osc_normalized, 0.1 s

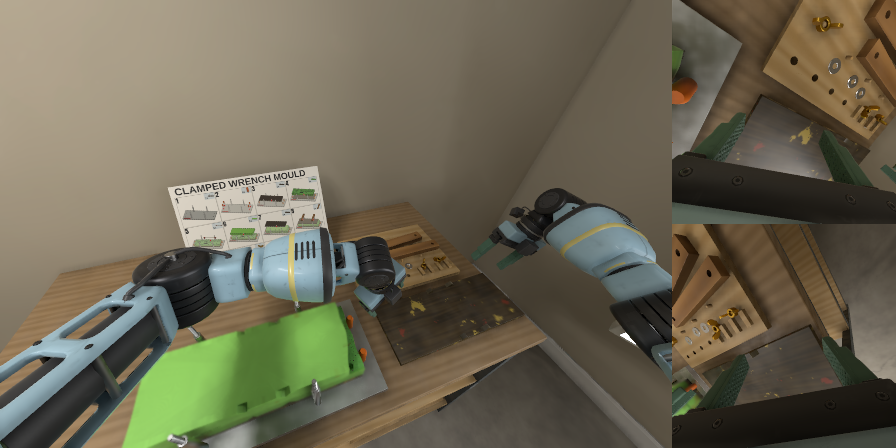R 587 -446 81, 0 40 -92, -1 -92 -40, 90. L 467 -125 79, 24 -29 -93, 58 -72 38, 90. Base. Head 0 40. Camera 154 0 581, 77 0 -64, 0 -100 0

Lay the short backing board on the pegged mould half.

[-0.006, 0.005, -0.056, 0.000, 0.000, 0.000, -0.64, 0.021, 0.000, -0.079, 0.000, 0.000, 0.000, -0.64, 0.000, 0.000, 0.000, 0.000, 0.000]
